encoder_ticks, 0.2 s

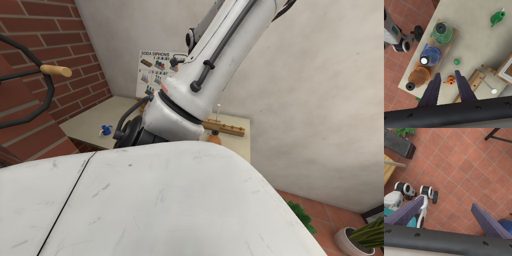R joints 18 109 14 128 -55 102 -138, 264 -352 298, 0 0 -100, 0 -100 0, 128. L joints 139 10 97 106 43 67 -93, 200 588 238, -1 -1 -100, -16 99 -1, 39. Torso joints 310. Base. Head 79 38. Camera 86 85 531, 15 77 -62, 98 -19 0
2253,3287,2208,3507,1426,3213,473,128,3633,2158,3146,3253,2540,2810,989,39,310,0,0,2048,2948,2484

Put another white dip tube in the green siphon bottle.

2252,3288,2209,3508,1426,3213,473,128,3602,2249,3163,3098,2545,2848,1037,39,310,0,0,2048,2947,2484
